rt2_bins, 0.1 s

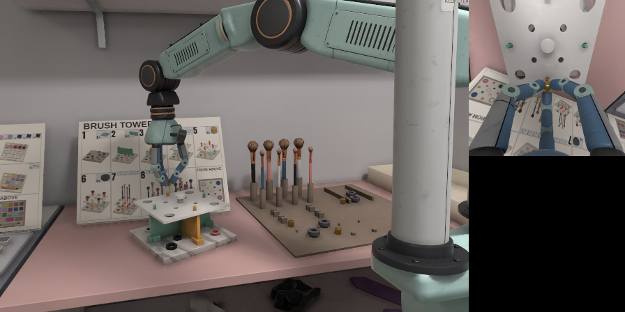R 508 452 137, -3 -1 -100, 9 100 -2, 10, tips 0 -12 146, 12 7 146, -12 7 146. Base. Camera -365 461 369, 96 -20 -20, -21 -98 -2

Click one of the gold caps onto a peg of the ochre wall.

0 128 128 127 128 128 128 255 128 128 128 128 128 128 128 128 128 128 128 128
